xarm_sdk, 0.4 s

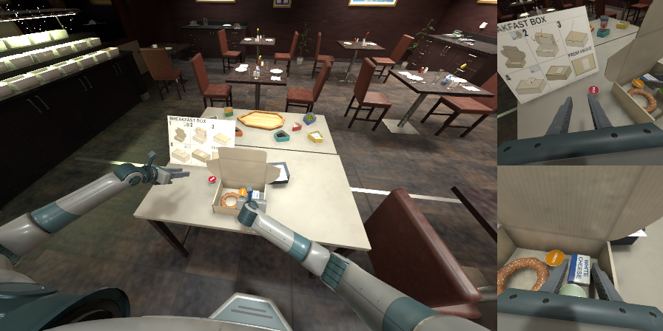R 630 50 831, 77 -1 -64, -1 -100 1, 57. L 634 408 961, 69 -30 -66, -36 -93 3, 38. Base. Camera 134 14 1579, 69 9 -72, 13 -99 0
right.set_servo_cartesian([629.5, 50.1, 830.7, 179.5, -49.9, -0.2])
right.set_gripper_position(382)
left.set_servo_cartesian([634.0, 407.7, 961.0, 177.0, -48.5, -19.2])
left.set_gripper_position(254)
base.move(0.0, 0.0, 0.0)

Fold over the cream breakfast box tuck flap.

right.set_servo_cartesian([616.3, 52.9, 908.5, 179.6, -49.9, -0.2])
right.set_gripper_position(260)
left.set_servo_cartesian([641.0, 382.7, 992.0, 156.2, -29.8, 4.7])
